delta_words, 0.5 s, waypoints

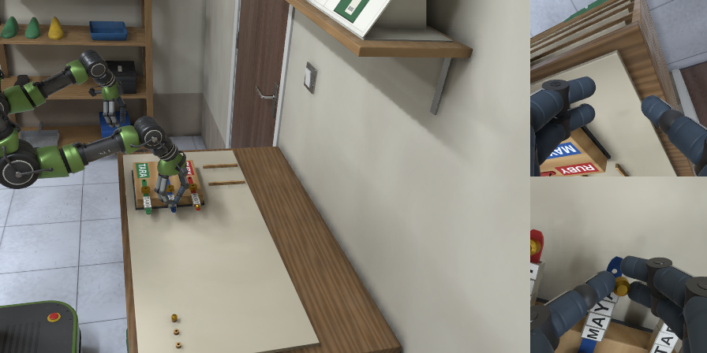R -195 866 1284, 5 98 -17, -76 -7 -65, 6, tips 0 -11 145, 12 10 145, -12 13 147. L -456 817 1694, 20 97 -13, 25 8 97, 35, tips 0 26 146, 12 -26 147, -12 -25 146. Base. Camera 957, 5 51 86, 100 -10 0

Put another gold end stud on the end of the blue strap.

R down 1 away 1 tipaway 0 close 6t500503499i500500500m500495498 L right 0 tipaway 0 open 1t500500500i500500500m500500500 B500500500
